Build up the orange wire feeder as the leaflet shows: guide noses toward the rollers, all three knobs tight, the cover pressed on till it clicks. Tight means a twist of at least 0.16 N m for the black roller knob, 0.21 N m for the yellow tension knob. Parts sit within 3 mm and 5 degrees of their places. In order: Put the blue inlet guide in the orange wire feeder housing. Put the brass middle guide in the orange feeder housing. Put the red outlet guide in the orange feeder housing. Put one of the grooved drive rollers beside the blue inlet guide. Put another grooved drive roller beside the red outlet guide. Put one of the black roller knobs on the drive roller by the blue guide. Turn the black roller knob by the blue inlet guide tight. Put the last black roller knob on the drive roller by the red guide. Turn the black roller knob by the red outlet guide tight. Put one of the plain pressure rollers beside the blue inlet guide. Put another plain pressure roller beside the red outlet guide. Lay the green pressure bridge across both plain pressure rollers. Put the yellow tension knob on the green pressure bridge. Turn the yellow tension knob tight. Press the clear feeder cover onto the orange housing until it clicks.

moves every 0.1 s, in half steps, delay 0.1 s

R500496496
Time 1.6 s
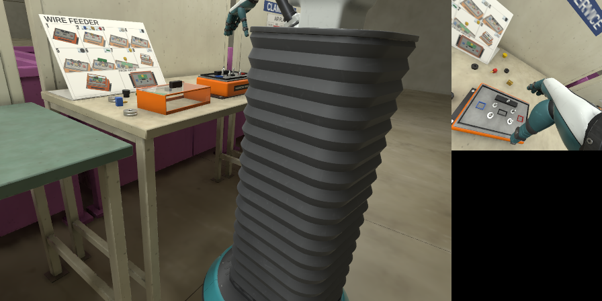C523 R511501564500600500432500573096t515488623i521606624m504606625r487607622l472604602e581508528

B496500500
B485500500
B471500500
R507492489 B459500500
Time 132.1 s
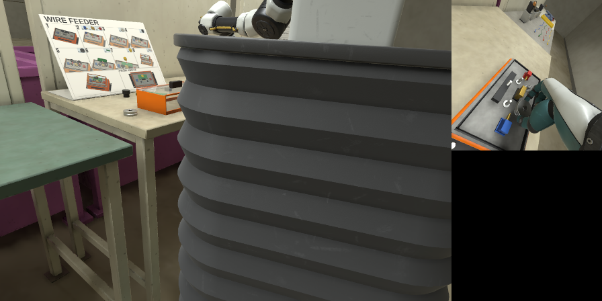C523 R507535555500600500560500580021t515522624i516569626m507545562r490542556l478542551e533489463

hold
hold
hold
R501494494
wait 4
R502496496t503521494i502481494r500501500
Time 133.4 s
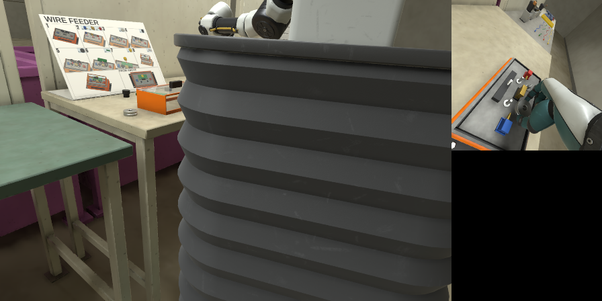C523 R507537555500600499560501580020t516522624i515570625m507545562r490543556l478542551e532489463

R500506496
R502508496
R502508496t501520495
R502506496
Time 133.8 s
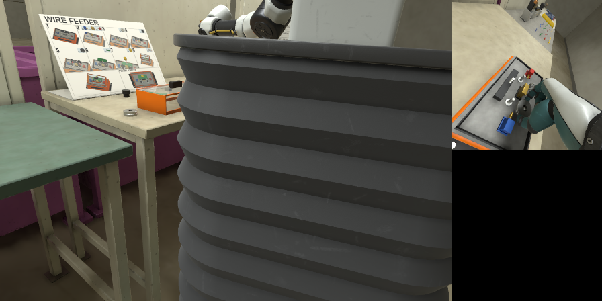C523 R507539555500600499560500580020t516522624i515570625m507545562r490543556l478542551e531490462

R502504496502500500500
hold
hold
Rt500515497i502485497
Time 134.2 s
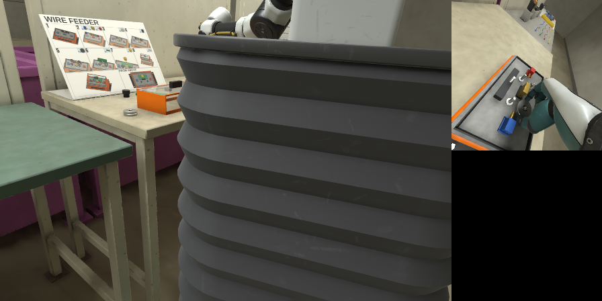C523 R507540555500600500560500580023t516520624i515570625m507545562r490543556l478542551e531491462

Rt500505499i501495499
Rt500499500i500501500
Rt500497500i500503500
Rt500496500i500505500
Rt499493500i500509500m500499505r500498503l500498503
Rt499496500i500507500m500498507r500497504l500499503
Rm500499508r500498507l501498506
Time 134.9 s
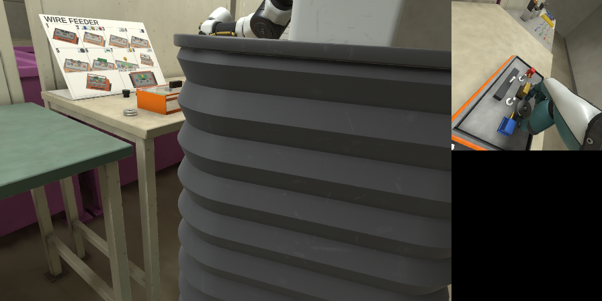C523 R507540555500600500560500580031t516514624i515578625m507544565r490542558l478541552e531491462

R500492496m500500506l501500503
R500472496m499500504r500500504l500500503
R499448494m499500503l500500502
R492426481500496500500r500500502
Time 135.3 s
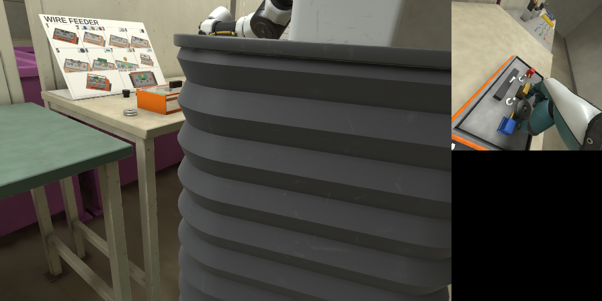C523 R507536555500600500560500580033t515514624i515580625m506543573r490540564l478540558e533489463

R479422462500492500500
R461440438500486500500l500500501
R447468421500482500500
R439486410498480500500
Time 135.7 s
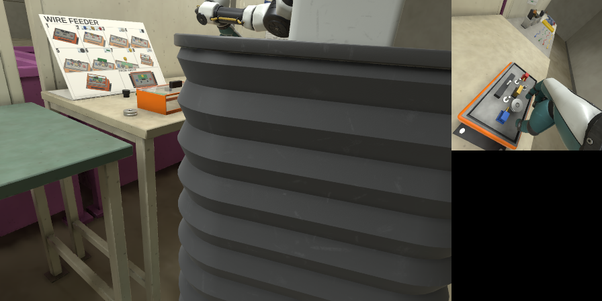C523 R501525546500600501554499584033t515514624i515580625m506543574r490540566l478540559e544487465

R438494408498478500500l501499501
R436498408498478500500
R436500410498478502500
R435498412498478502500
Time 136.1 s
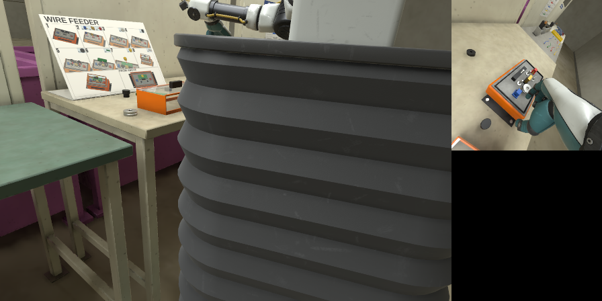C523 R486524526500600501539499592033t515514624i515580625m506543574r490540566l479539560e545492461

R436498410498478500500
R436498410500480500500
R437498412500480500500
R437498410500478500500
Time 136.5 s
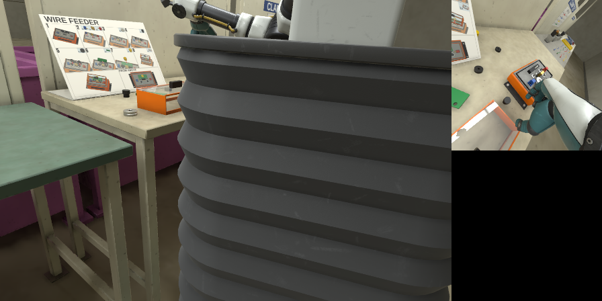C523 R475524510500600501527499596033t515514624i515580625m506543574r490540566l479539560e536505452

R437498412500478500500
R436498410498480500500
R436496410498480500500
R437496410500478500500
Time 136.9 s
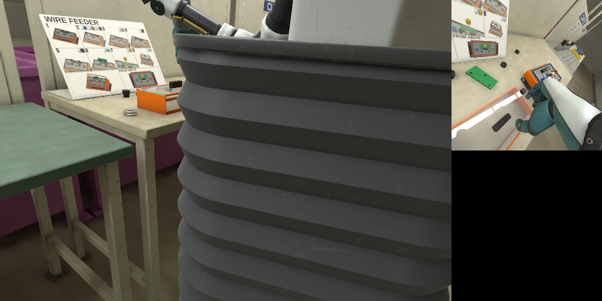C523 R461524492500600500512500599033t515514624i515580625m506543574r490540566l479539560e521516436

R439498412500478500500
R439498412500480500500
R437498412500480500500
R437500410500478500500
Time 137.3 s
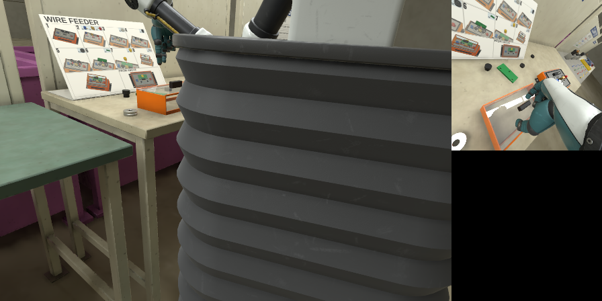C523 R448524474500600500496500600033t515514624i515580625m506543574r490540566l479539560e507520417

R437506412500478500500
R445522419500480500500
R454546430500484500500
R472570453500490502500
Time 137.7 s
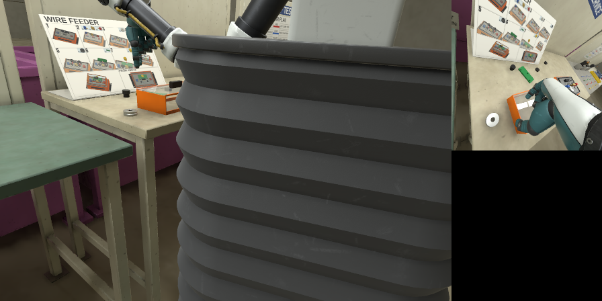C523 R435529455501600500480500598033t515514624i515580625m506543574r490540566l479539560e500521398

R488584479500496502500
R499576494
R500554498
R500526498
